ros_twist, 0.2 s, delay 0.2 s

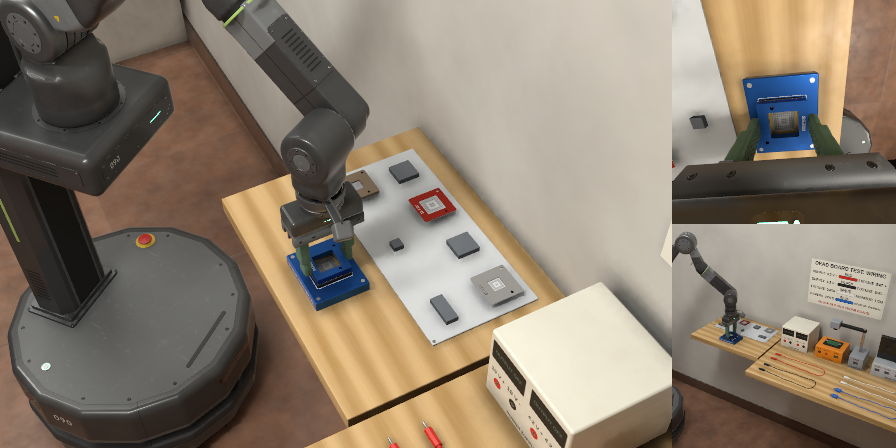R 606 -142 42, 0 0 -100, -64 -77 0, 57. Camera 1037 -925 1054, -32 61 -72, 91 41 -5

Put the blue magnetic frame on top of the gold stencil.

twist: {linear: {x: 0.000, y: 0.000, z: 0.000}, angular: {x: 0.00, y: 0.00, z: 0.00}}
gripper: {position: 0.072}
